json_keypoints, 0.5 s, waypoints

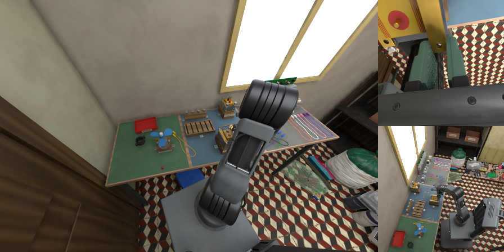R 298 -320 157, 0 0 -100, -21 -98 0, 16. Base. Camera 11 134 763, 61 -27 -75, -41 -91 0
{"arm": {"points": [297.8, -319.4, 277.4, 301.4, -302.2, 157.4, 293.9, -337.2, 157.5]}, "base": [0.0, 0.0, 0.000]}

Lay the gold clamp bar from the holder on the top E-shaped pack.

{"arm": {"points": [297.6, -319.8, 263.9, 300.7, -305.3, 143.9, 294.3, -335.1, 144.0]}, "base": [0.2, 0.0, 0.000]}
